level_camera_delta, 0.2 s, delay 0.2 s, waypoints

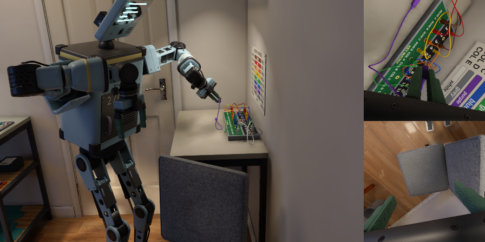R -202 390 1096, 0 100 0, 53 0 85, 110. L 173 474 1753, 65 74 19, 64 -66 39, 11. Base. Camera 637, -2 32 95, 100 6 0

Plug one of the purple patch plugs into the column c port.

R500500500500499500500 L539508438445457491489 B500500500
